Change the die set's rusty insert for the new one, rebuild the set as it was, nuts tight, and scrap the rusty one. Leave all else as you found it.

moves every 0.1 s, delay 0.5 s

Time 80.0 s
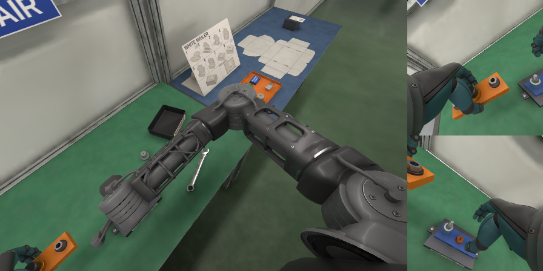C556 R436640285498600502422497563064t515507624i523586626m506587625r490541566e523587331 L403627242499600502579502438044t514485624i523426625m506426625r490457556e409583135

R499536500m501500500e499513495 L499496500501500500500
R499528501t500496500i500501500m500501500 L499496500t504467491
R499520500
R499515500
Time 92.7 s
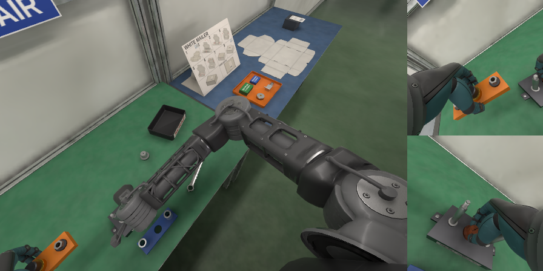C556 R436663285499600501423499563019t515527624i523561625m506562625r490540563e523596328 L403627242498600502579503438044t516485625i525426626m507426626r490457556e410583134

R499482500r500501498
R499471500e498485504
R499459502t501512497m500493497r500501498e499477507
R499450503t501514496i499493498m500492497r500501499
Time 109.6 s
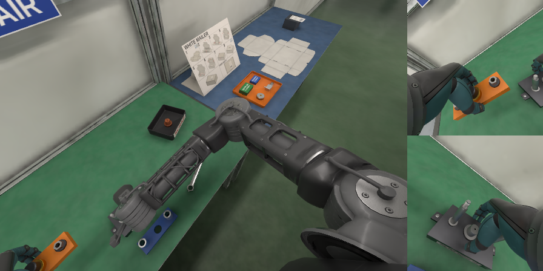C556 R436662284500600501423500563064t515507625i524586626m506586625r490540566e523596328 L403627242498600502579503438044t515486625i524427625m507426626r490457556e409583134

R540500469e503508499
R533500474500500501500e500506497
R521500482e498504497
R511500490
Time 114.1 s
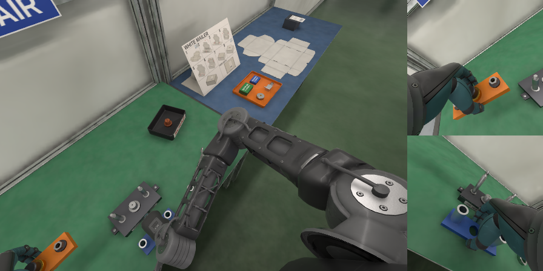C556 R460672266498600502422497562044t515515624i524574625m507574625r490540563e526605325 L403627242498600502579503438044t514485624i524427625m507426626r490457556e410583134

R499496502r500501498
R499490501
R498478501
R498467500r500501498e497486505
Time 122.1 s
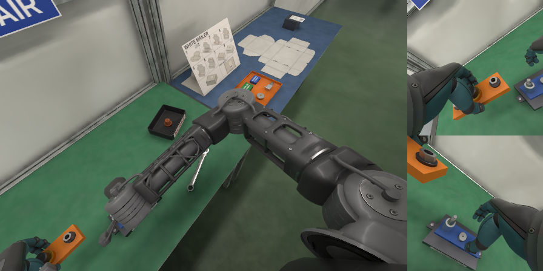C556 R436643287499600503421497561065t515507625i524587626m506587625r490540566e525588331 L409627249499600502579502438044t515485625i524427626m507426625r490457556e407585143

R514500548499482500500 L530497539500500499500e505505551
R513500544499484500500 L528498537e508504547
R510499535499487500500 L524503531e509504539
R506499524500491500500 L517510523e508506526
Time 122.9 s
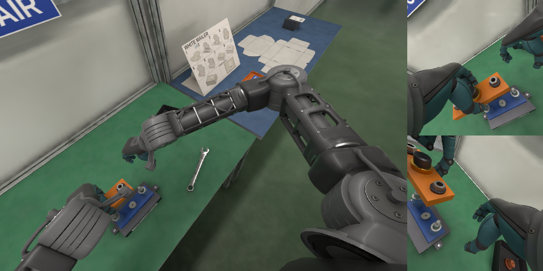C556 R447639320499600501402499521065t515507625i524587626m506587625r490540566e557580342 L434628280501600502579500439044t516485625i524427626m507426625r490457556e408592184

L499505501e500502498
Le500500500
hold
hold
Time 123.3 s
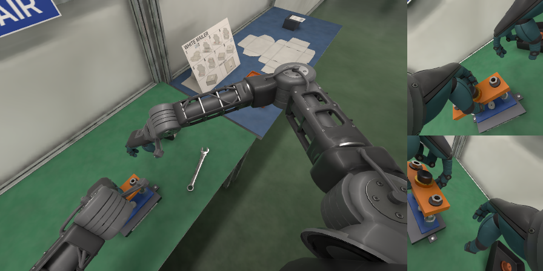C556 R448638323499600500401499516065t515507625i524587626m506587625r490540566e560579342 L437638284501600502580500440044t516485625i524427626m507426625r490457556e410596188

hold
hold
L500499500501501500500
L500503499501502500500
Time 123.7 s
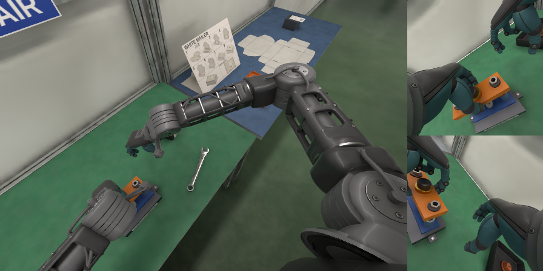C556 R448639323499600500401499517065t515507625i524587626m506587625r490540566e560579342 L437640284501600502580500440044t516485625i524427626m507426625r490457556e411597188

L500508499500502500500
L499509499
L499507500
L499504501
L499501501
hold
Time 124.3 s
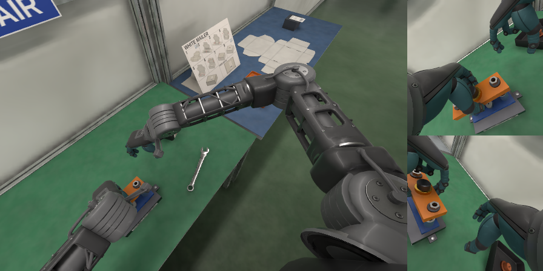C556 R448639323499600500401499517065t515507625i524587626m506587625r490540566e560579342 L437642284501600503579501438044t516485625i524427626m507426625r490457556e411598186

L499497501
L499497501
L500498501
L500499501
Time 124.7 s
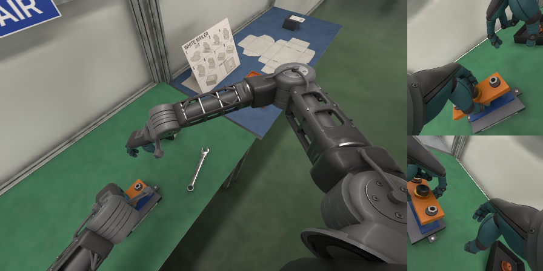C556 R448639323499600500401499517065t515507625i524587626m506587625r490540566e560579342 L437646283501600502579501438044t516485625i524427626m507426625r490457556e411600186

L500500501
L500499500
hold
hold
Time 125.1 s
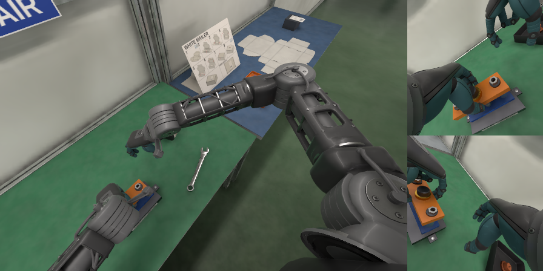C556 R448639323499600500401499517065t515507625i524587626m506587625r490540566e560579342 L437647284501600502579501438044t516485625i524427626m507426625r490457556e411600186

hold
hold
hold
L500498500
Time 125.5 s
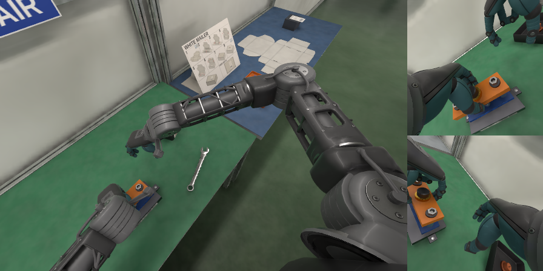C556 R448639323499600500401499517065t515507625i524587626m506587625r490540566e560579342 L437648284501600503578501438044t516485625i524427626m507426625r490457556e412600186

L500500500
L499502500e500499501
L499503501e500499501
Le500499501
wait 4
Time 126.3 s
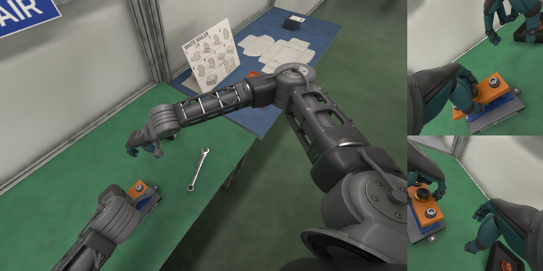C556 R448639323499600500401499517065t515507625i524587626m506587625r490540566e560579342 L437649284501600502578501438044t516485625i524427626m507426625r490457556e412601186

R502499500500495500500 L499501500t501482497i499509498m499509497
R505499499500490500500 Lt501500500i500501500m500501500
R508498499500486500500 L500499500t500502500i500498500m500498500
R509497498500483500500 L500498500t500503500i500495500m500495500
R510497497500482500500 L501494500499500501500t500507499i500488499m500489499r500501502
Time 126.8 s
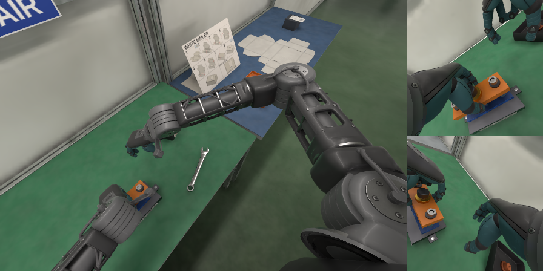C556 R448639323499600500401499517065t515507625i524587626m506587625r490540566e560579342 L437650284501600502578501438044t516485625i524427626m507426625r490457556e412601186

R510497497500482500500 L501487500t499509499i500488499m500489500r500502506
R510497497500482500500 L501475500t500504500i500492500r500503507
R510497497500482500500e506496500 L501467499499500501500r500502506e495485504
R510497497499482500500 L501471499t500497500r500501504e496485505
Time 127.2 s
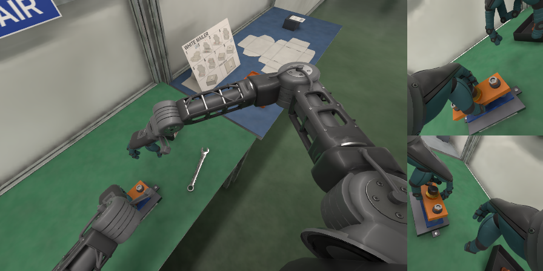C556 R451638322499600501400499498065t515507625i524587626m506587625r490540566e563579342 L437650284501600503578501438050t516489625i524424626m507424625r490457556e412601186

R510497498500482500500 L501480500499500501500i500501500r500500503
R510498497500482500500 L501491500
R510498497500482500500
R510497497500482500500
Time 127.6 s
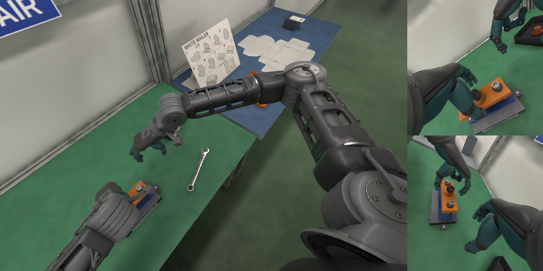C556 R455637321499600501404499472065t515507625i524587626m506587625r490540566e566578342 L437641284499600502578502438067t515495624i524413626m507414625r490460563e411597187

R510497497500482499500
R509498498500485499500
R507498498500488500500
R504499499500493500500
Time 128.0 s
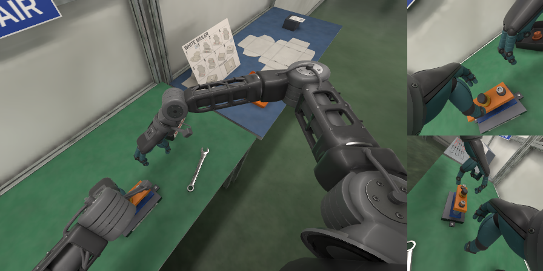C556 R460636320499600500415499448065t515507625i524587626m506587625r490540566e568578342 L437635284498600501578502438064t515493624i524414626m507413625r490460566e410595189

hold
hold
hold
hold
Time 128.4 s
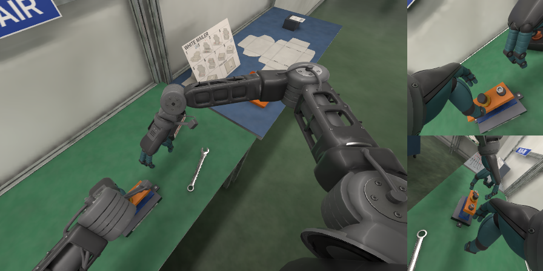C556 R463635318499600500428500430065t515507625i524587626m506587625r490540566e567579342 L437635284498600501578502438064t515493624i524414626m507413625r490460566e410595189

hold
R501500500
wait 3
Li499499500m499501500
Lt500505501i498494501m499513496
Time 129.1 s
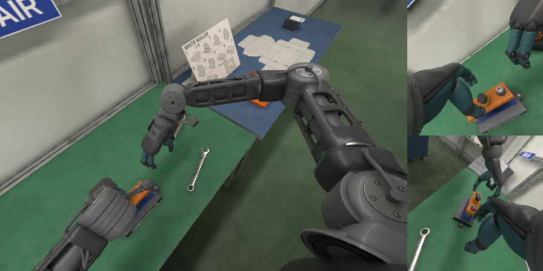C556 R464635318499600500430500429065t515507625i524587626m506587625r490540566e567579342 L437635284498600501578502438064t515493624i524414626m507413625r490460566e410595189

Lt500511501i495487500m498534479
Lt500516500i494485499m500539461
Lt500514498i494488497m501528459
Lt500509498
Li498497499
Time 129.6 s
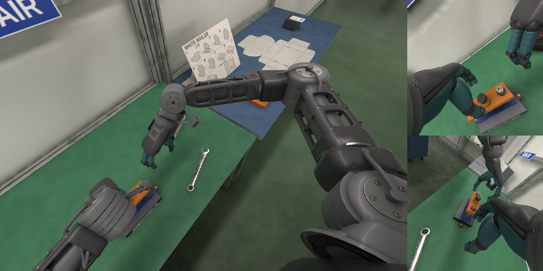C556 R464635318499600500430500429065t515507625i524587626m506587625r490540566e567579342 L437635284498600501578502438065t515494624i523412626m506417625r490460566e410595189

Lm500501494
Lm500499495
hold
Rt500498500i499503500m500495498
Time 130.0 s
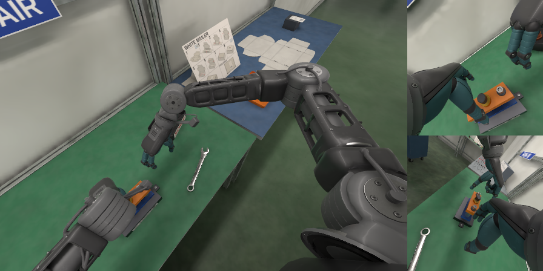C556 R464635318499600500430500429065t515507625i524587626m506587625r490540566e567579342 L437635284498600501578502438069t515511623i516396624m506456581r490460566e410595189

Rt500492500i497509500m499478490
Rt500486500i494513500m499464472
Rt500484499i494513499m500465460
Rt500488498i494510498m502479461
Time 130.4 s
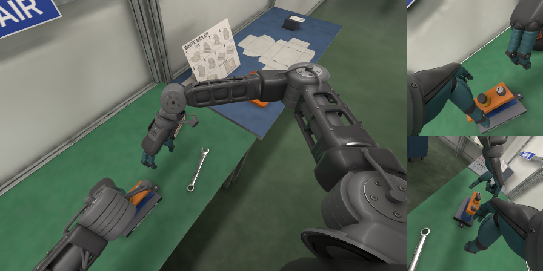C556 R464635318499600500430500429065t515507625i524587626m506587625r490540566e567579342 L437635284498600501578502438072t515512623i516394624m506456574r490460566e410595189

Ri497505498m502493477
Rm500499491
Rm500500497
R499500499500499500500t500505502i499495501 Lt500489502i500505502
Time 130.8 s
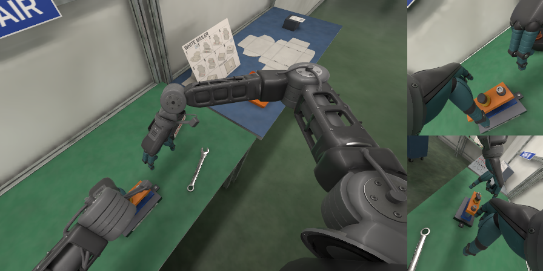C556 R464635318499600500430500429067t515494625i518600626m505551598r490540566e567579342 L437635284498600501578502438072t515512623i516394624m506456574r490460566e410595189

R498499498500496500500t500512502i499488501 L500499499t500483502i500511502
R497498496500493500500i500489500 Lt500485501i500511501
R495497494500489500500t500512500 L499498499500501500500t499490500i499512500
R494496492500486500500i500493499 L499498498t499490500i499510500
R493496491500485500500i500489500 L498496497500501500500t500487500i500512500
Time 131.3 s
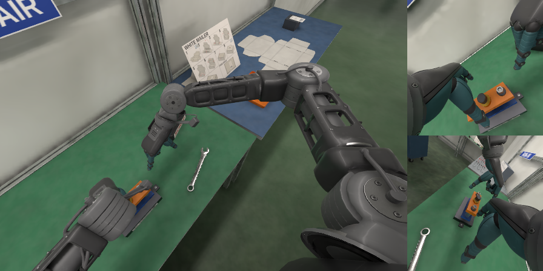C556 R464635318499600500430500429071t515488623i515603625m506544575r490540566e567579342 L437635284498600501578502438072t515512623i516394624m506456574r490460566e410595189

R494495491500485500500t500503498i500488500e481497500 L497496497500502500500t500488500i500511500
R494495492500485500500t500510500i500488500 L496495496t500491500i500511500
R493495492500484500500t500512500i500488500 L496494495500502499500t500491500i500512500
R493496491500484500500t500512500i500488500 L496492495499503499500t500492500i500512500
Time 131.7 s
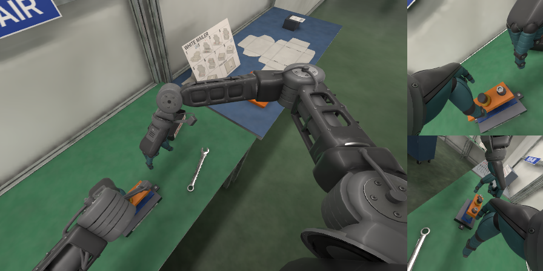C556 R462634316499600500439500421049t515502627i515590625m506544575r490540566e562580342 L437635283498600501578502437047t515495625i515409625m506456574r490460566e410594188

R493497491500485500500t500510500i500495500 L495493494499503500500i500505500
R493497492500485500500t500510500i500495500 L496495494500502500500t501492498i501509498m500500499r500500499
R493498492500485500500t500510500 L496496494500503499500t500496500i500504500m500500501r500500501
R493499491500485500500t500502499i500494499 L495498494499503499500t501492498i501510498m500500499r500500499
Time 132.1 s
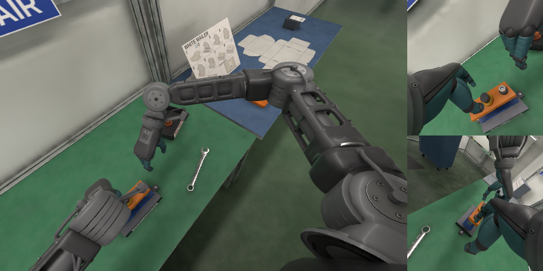C556 R460631313499600500458500409035t515510624i515575625m506544575r490540566e554579342 L436632282498600501577502436027t515481625i515423626m506456574r490460566e409593185

R493500491500485499500t501511497i502486496m500500497r500500498 L495500494500503500500t501484495i502517495m500500497r500500497
R494501492500484499500t500503499i500497499m500500499r500500501 L495503494500503500500t500496499i500504499m500501500r500500499e498497489
R494501492500484500500t501510498i501493498m500500498r500500499 L495505494500503500500t499506502i498493502m500500502r500500501e498497489
R493502491501485500500t500498502i499508502m500500502r500500501 L495507494m500500502
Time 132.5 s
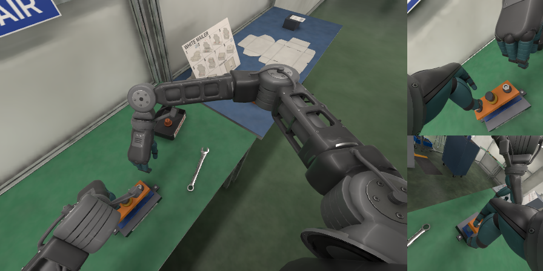C556 R457630309499600500480500402017t515523625i515567626m506544574r490540566e545580340 L434630279499600500574501433012t515472624i516434625m506456573r490460565e408592182

R493503491501485500500t500500501i500501500m500500501 L496508494500502500500i499493502
R493504491500485500500t499496502i499507502r500500501 L496508494500503500500
R493505492500485500500i499504501 L496507495i500499500
R494505492500484500500 L497506496500502500500
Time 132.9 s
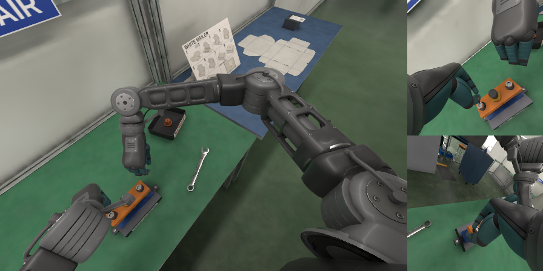C556 R454631306500600500503500400005t515531623i516558624m506544573r490540565e536581338 L432631277500600500571500429000t516462622i517445623m506457573r490460564e407591177

R494506492500484500500e481498490 L498505497
R493506491500485500500 L498505498500501500500
R493506491500485500500 L498504498500501500500
R494506492500485500500
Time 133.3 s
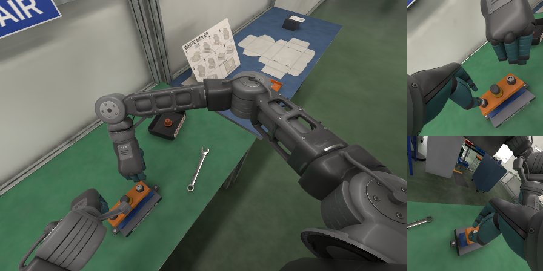C556 R451632302500600500525500403008t515530624i516562625m506544574r490540566e527582334 L430634274500600500568500427010t515471625i515436626m506456574r490460566e406592173

R494506492501485500500 L499501499
R494505493501488500500
R495504495500491500500
R498502497500495500500
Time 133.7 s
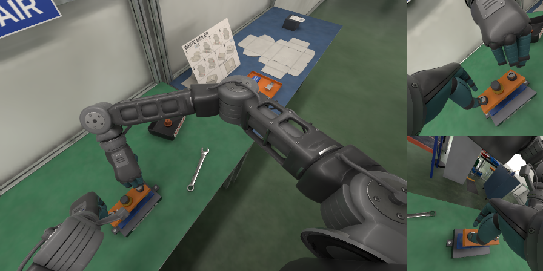C556 R448634298500600500546500411010t515529625i515564625m506544574r490540566e519581329 L429636273500600500567500426011t515472625i515436625m506456574r490460566e406593171

hold
hold
hold
hold
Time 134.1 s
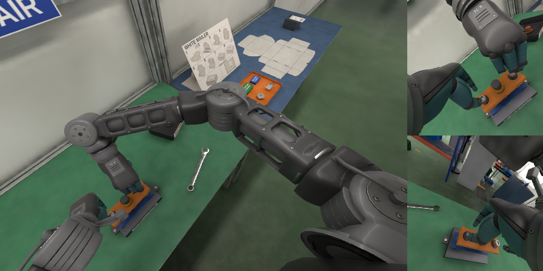C556 R445637295500600501563501422010t515529625i515564625m506544574r490540566e513582325 L429636273500600500567500425011t515472625i515436625m506456574r490460566e406593171

R500504500500498500500 L500503500500496500500
R500509500500495500500 L501506500500492500500
R500514500500494500500 L501510500500488500500
R500515500500495500500 L500511500500485500500
R500514501500497500500 L500511500500487500500
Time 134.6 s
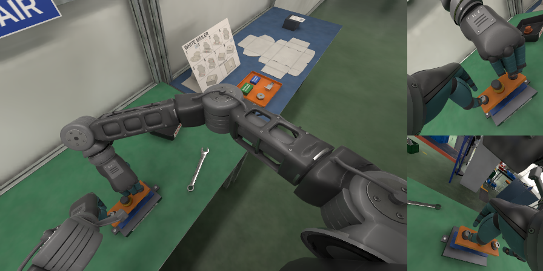C556 R445637295500600501565501424010t515529625i515564625m506544574r490540566e512582324 L429636273500600500567500425011t515472625i515436625m506456574r490460566e406593171

R500511500 L500509500500492500500
R500506500e500499500 L500510500500496500500
R500502500 L500509500
R500500501500500500500 L500506500
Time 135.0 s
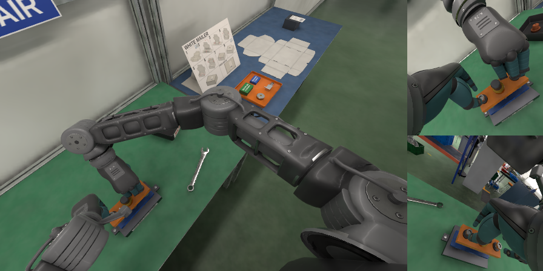C556 R445641295500600501570501428010t515529625i515564625m506544574r490540566e511584323 L429639273500600500576500435011t515472625i515436625m506456574r490460566e408596174

hold
hold
hold
hold
